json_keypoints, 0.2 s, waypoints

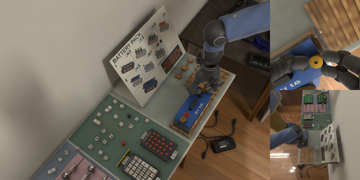R 619 -385 89, 0 0 -100, -34 -94 0, 23, tips 0 -24 158, 15 22 160, -15 22 160. Base. Camera 263 183 1092, 47 -28 -83, -62 -78 -9
{"arm": {"points": [618.6, -384.8, 208.7, 626.1, -364.2, 88.7, 611.2, -404.8, 88.6], "thumb": [0.0, -23.6, 158.3], "index": [15.2, 22.1, 159.8], "middle": [-15.2, 22.2, 159.9]}, "base": [0.0, 0.0, 0.000]}

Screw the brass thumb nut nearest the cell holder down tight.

{"arm": {"points": [618.7, -384.8, 208.6, 624.5, -368.7, 88.7, 612.9, -400.3, 88.6], "thumb": [0.0, -18.7, 158.3], "index": [15.2, 17.1, 159.8], "middle": [-15.2, 17.3, 159.9]}, "base": [0.0, 0.1, 0.000]}
